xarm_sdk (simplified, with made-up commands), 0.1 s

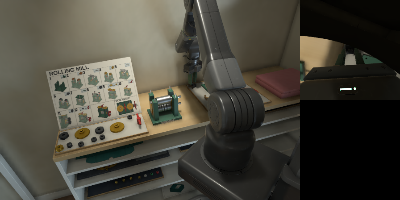R 489 -418 51, 0 0 -100, -11 -99 0, 27. Camera -110 457 629, 63 -55 -55, -70 -71 -9
arm.set_servo_cartesian([489.3, -418.3, 50.7, 179.9, -0.2, -6.4])
arm.set_gripper_position(211)

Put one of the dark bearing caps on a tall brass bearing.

arm.set_servo_cartesian([489.5, -418.7, 44.6, 179.8, -0.3, -6.4])
